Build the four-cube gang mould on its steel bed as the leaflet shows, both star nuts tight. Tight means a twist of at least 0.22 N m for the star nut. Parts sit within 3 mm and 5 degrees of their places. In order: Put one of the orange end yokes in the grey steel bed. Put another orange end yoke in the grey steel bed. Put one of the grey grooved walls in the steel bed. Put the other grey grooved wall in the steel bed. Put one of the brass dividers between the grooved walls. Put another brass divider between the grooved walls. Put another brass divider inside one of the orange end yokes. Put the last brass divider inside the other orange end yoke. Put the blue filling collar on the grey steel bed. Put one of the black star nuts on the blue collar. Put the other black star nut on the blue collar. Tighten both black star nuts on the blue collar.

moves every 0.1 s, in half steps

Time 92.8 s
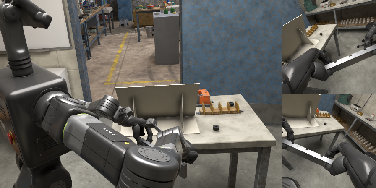C525 R521659443478594526575500566009t517533624i527556626m509557625r490543556l478542551e497587342 L493659474522594475425500434009t515466624i523442625m506441625r490457556l478458551e418644527

B498509493
B497513490
B497518487
B496521484
R495494504500500500500 B495525481
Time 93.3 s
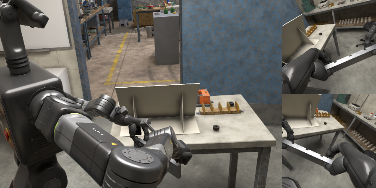C525 R515659443479594527578500563009t517533624i527556626m509557625r490543556l478542551e488587344 L489659476521594474422499437009t515466624i523442625m506441625r490457556l478458551e415644532

R498496504 B495528478
B495532475
B494535473
B494539470
B493542468
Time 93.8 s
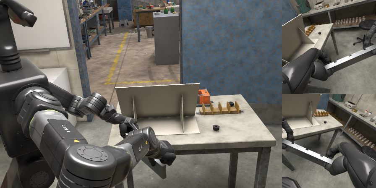C525 R502659445481594528583500555009t517533624i527556626m509557625r490543556l478542551e465587348 L478659479518594472417499444009t515466624i523442625m506441625r490457556l478458551e410644542

B493546465
B492548463
B492551461
B491554458
B491557456
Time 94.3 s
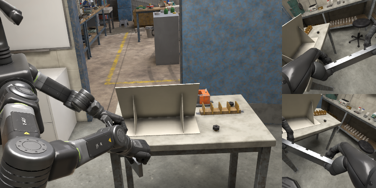C525 R482659449485594531590500543009t517533624i527556626m509557625r490543556l478542551e432587358 L463659486514594470410499456009t515466624i523442625m506441625r490457556l478458551e404644558

R495494504 B491559454
B491562452
B491564451
B490567449
B490569447
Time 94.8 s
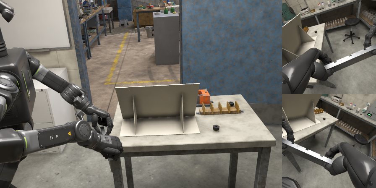C525 R457659459491594533596500527009t517533624i527556626m509557625r490543556l478542551e393587377 L446659498509594468404499472009t515466624i523442625m506441625r490457556l478458551e400644579

B490571445
B490572445
B489574443
B489576442
B489576442
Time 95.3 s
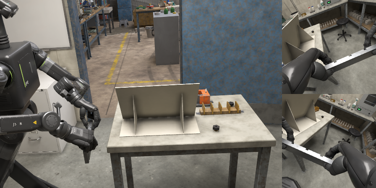C525 R432659475498594534600500507009t517533624i527556626m509557625r490543556l478542551e353587408 L428659516502594467400499492009t515466624i523442625m506441625r490457556l478458551e400644604

B489577441
B489577441
B489579439
B489580438
B490580439
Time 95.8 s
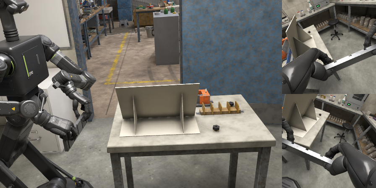C525 R408659497505594534599500485009t517533624i527556626m509557625r490543556l478542551e316587450 L414659538495594467401499514009t515466624i523442625m506441625r490457556l478458551e405644631

B489579440
B489580439
B489579439
B490577440
B489578440
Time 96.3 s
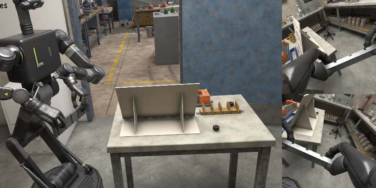C525 R390659525512594532593500464009t517533624i527556626m509557625r490543556l478542551e291587498 L405659564488594469406500535009t515466624i523442625m506441625r490457556l478458551e417644656

B489578441
B489576442
B490574443
B490574443
B490571445
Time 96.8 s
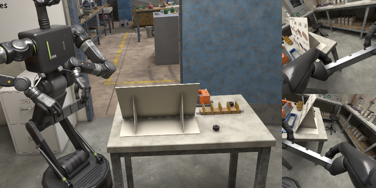C525 R379659554519594528584500445009t517533624i527556626m509557625r490543556l478542551e276587549 L402659589482594472416500554009t515466624i523442625m506441625r490457556l478458551e432644677

B490569446
B490569447
B490567449
B490563452
B491560454
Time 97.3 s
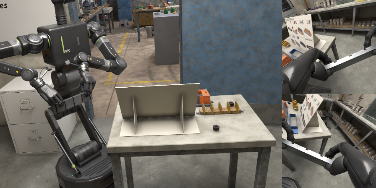C525 R375659582524594524572500430009t517533624i527556626m509557625r490543556l478542551e272587596 L403659612476594476428500569009t515466624i523442625m506441625r490457556l478458551e450644692

Rt507534483 B491558455
B491557456
B492553459
B492551461
B492548463
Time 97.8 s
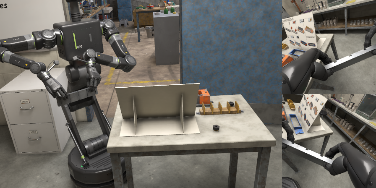C525 R375659605527594520560500420009t518533624i527556626m509557625r490543556l478542551e276587635 L408659630473594480439499579009t515466624i523442625m506441625r490457556l478458551e466644702

B493544466
B494541469
B494539470
B494535473
B494531476
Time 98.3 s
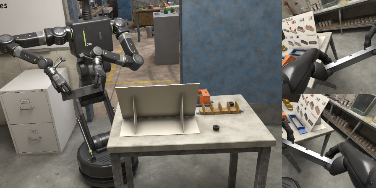C525 R378659622529594517551500414009t518533624i527556626m509557625r490543556l478542551e282587663 L413659643471594483448499586009t515466624i523442625m506441625r490457556l478458551e479644708

B495527479
B496524482
B497520484
B497516487
B497512490
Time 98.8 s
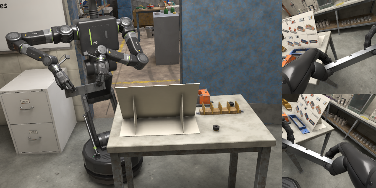C525 R380659631530594515545500411009t518533624i527556626m509557625r490543556l478542551e287587678 L417659650470594485454499589009t515466624i523442625m506441625r490457556l478458551e486644711

B498509493
B499506496
hold
B501504499
B504509496
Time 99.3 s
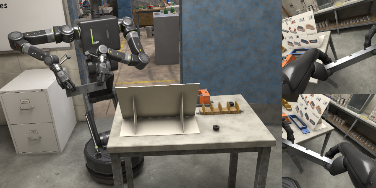C525 R380659633531594515544500410009t518533624i527556626m509557625r490543556l478542551e289587682 L418659651470594486455499589009t515466624i523442625m506441625r490457556l478458551e488644711

B506516494
B508522492
L510494503499500502500 B510528490
B512534487
L502494501 B514538486
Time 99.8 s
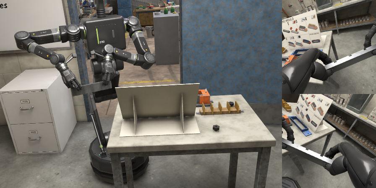C525 R390659635531594514541500409009t518533624i527556626m509557625r490543556l478542551e300587686 L428659653469594486458500591009t515466624i523442625m506441625r490457556l478458551e501644711

B516544484
B517547482
B519552480
B521556479
B522561478
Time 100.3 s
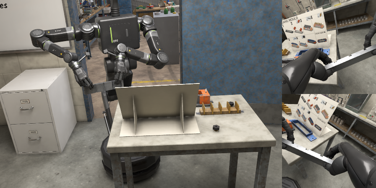C525 R409659639532594512535500406009t518533624i527556626m509557625r490543556l478542551e324587696 L448659654468594488464500593009t515466624i523442625m506441625r490457556l478458551e526644707

B523563477
B524566475
B525568474
B526570474
B527571474
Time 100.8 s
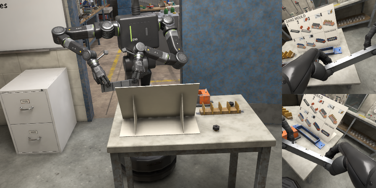C525 R437659642533594509527500404009t518533624i527556626m509557625r490543556l478542551e356587707 L477659653467594491473500596009t515466624i523442625m506441625r490457556l478458551e558644699

B527572473
Lt507468485 B527573472
B527573473
B527572473
B526570474
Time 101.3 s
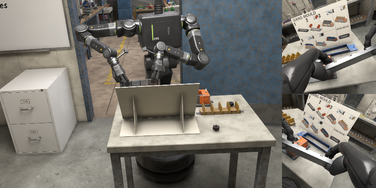C525 R467659643533594506517500401009t518533624i527556626m509557625r490543556l478542551e393587715 L508659650466594494482499598009t515466624i523442625m506441625r490457556l478458551e593644687

B526569474
B525566475
B524564476
B522561477
B521558478
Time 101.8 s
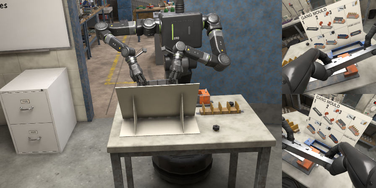C525 R494659640534594503508500400009t518533624i527556626m509557625r490543556l478542551e427587719 L536659644466594498491499600009t515466624i523442625m506441625r490457556l478458551e623644674

B520554480
B518550482
B516545483
B515540484
B513535487
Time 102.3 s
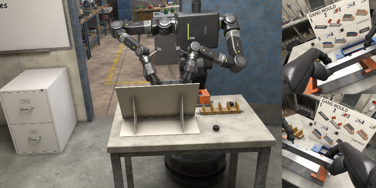C525 R514659637534594501501500400009t518533624i527556626m509557625r490543556l478542551e452587720 L555659638466594500498499600009t515466624i523442625m506441625r490457556l478458551e645644662

B511530489
B508524491
Rt506534483i493483493 B506518493
B504511496
B502505498
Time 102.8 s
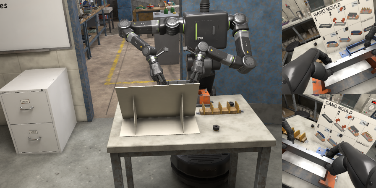C525 R523659635534594500499500400009t517533624i523557626m509557625r490543556l478542551e463587720 L564659635466594501501499600009t515466624i523442625m506441625r490457556l478458551e654644656

Ri497481491
hold
hold
hold
hold
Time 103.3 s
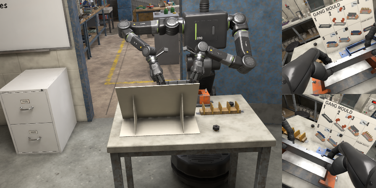C525 R523659635534594500499500400008t516533624i519557625m508557625r490543556l478542551e463587720 L564659635466594501501499600009t515465624i523442626m506441625r490457556l478458551e655644656

hold
Rt506534483i501481491
hold
hold
Ri497483493m496484491
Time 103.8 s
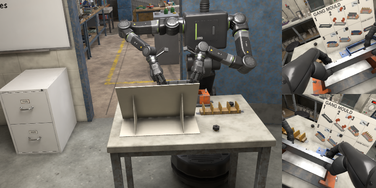C525 R523659635534594499498500400008t517533624i524557625m509557625r490543556l478542551e463587720 L564659635466594501501499600009t515466624i523442625m506441625r490457556l478458551e655644656

R505492507 L507494508
R514492524i497484493m499487493 L514494524
R521496541t505534483i497483493m504492496 L522496539
R523508549 L524504547
R522516544t503533484m501488495 L523514542
